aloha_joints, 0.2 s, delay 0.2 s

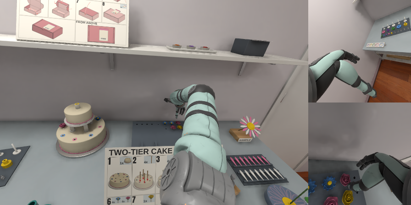R joints 29 103 -81 53 113 -48 91, 189 -859 116, 1 1 -100, -28 -96 -1, 47, tips 13 9 105, 20 69 106, 5 69 105. L joints 15 131 17 98 147 -85 47, 408 364 507, 0 0 -100, -100 0 0, 81, tips 13 10 103, 18 -89 104, 3 -90 105. Torso joints 280. Base. Head -66 27. Camera 76 -85 615, 32 -81 -48, -91 -41 8
[0.255, 2.284, 0.303, 1.709, 2.561, -1.485, 0.825, 1.00, 0.013, 0.010, 0.103, 0.018, -0.089, 0.104, 0.003, -0.090, 0.105, 0.504, 1.797, -1.422, 0.920, 1.968, -0.833, 1.581, 0.58, 0.013, 0.009, 0.105, 0.020, 0.069, 0.106, 0.005, 0.069, 0.105, 0.280, 0.000, 0.000, 0.000, -1.149, 0.468]

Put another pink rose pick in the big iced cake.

[0.258, 2.283, 0.302, 1.709, 2.561, -1.487, 0.826, 1.00, 0.013, 0.010, 0.103, 0.018, -0.089, 0.104, 0.003, -0.090, 0.105, 0.503, 1.751, -1.426, 0.881, 1.948, -0.851, 1.627, 0.59, 0.013, 0.010, 0.105, 0.020, 0.070, 0.106, 0.005, 0.069, 0.105, 0.280, 0.000, 0.000, 0.000, -1.148, 0.468]
